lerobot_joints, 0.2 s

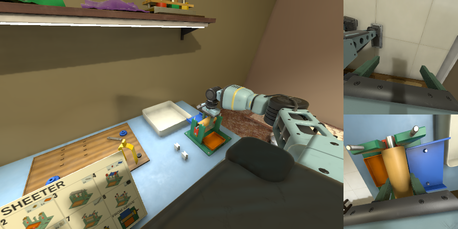R joints 88 70 -87 72 89 -79 -89, 460 -576 950, 1 0 -100, 100 1 1, 47. L joints -6 16 -27 39 -160 18 -170, 14 323 417, -1 -1 -100, 2 100 -1, 110. Torso joints 502. Base. Camera 107 -49 1442, 67 -46 -59, -57 -82 0
{"right_j1.pos": 88.2, "right_j2.pos": 70.2, "right_j3.pos": -86.9, "right_j4.pos": 71.7, "right_j5.pos": 89.0, "right_j6.pos": -79.2, "right_j7.pos": -89.1, "right_grip.pos": 43, "left_j1.pos": -5.6, "left_j2.pos": 15.6, "left_j3.pos": -26.5, "left_j4.pos": 39.0, "left_j5.pos": -159.9, "left_j6.pos": 18.1, "left_j7.pos": -170.2, "left_grip.pos": 100, "t1.pos": 501.7, "forward.pos": 0.0, "left.pos": 0.0, "turn_left.pos": 0.0}

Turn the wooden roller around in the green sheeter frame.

{"right_j1.pos": 87.8, "right_j2.pos": 69.9, "right_j3.pos": -86.9, "right_j4.pos": 70.9, "right_j5.pos": 89.0, "right_j6.pos": -78.8, "right_j7.pos": -89.8, "right_grip.pos": 34, "left_j1.pos": -5.7, "left_j2.pos": 15.6, "left_j3.pos": -26.4, "left_j4.pos": 39.2, "left_j5.pos": -160.1, "left_j6.pos": 18.3, "left_j7.pos": -170.1, "left_grip.pos": 100, "t1.pos": 501.8, "forward.pos": -0.1, "left.pos": 0.2, "turn_left.pos": 0.0}
